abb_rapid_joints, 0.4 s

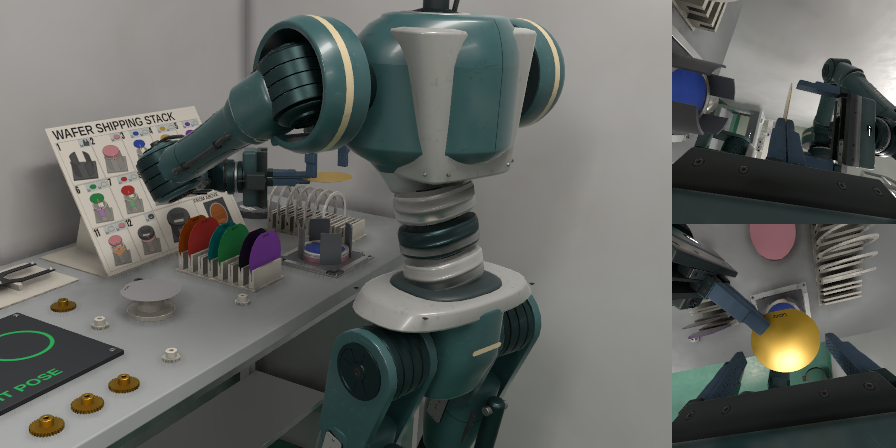R joints 77 34 -76 114 83 -102 -122, 390 -103 200, 0 -1 -100, 35 -94 1, 110. L joints 57 14 -75 56 -28 84 -13, 418 -66 174, -57 -82 1, 1 1 100, 0. Torso joints 485. Base. Camera -782 848 533, 74 -61 -29, -63 -77 4
T_ROB_R: MoveAbsJ [76.9,33.8,-75.6,114.3,82.9,-101.6,-121.9], vmax, fine, tool0;
T_ROB_R: g_MoveTo 109.9;
T_ROB_L: MoveAbsJ [57.0,13.8,-75.2,56.2,-28.0,83.7,-13.0], vmax, fine, tool0;
T_ROB_L: g_MoveTo 0.0;
Set_torso [485.3];
Set_base [0.0,0.0,0.0];

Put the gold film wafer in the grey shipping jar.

T_ROB_R: MoveAbsJ [76.7,33.9,-75.7,114.3,82.6,-101.4,-122.1], vmax, fine, tool0;
T_ROB_L: MoveAbsJ [56.9,13.9,-75.2,56.4,-28.1,83.5,-13.0], vmax, fine, tool0;
Set_base [-0.1,0.0,0.0];
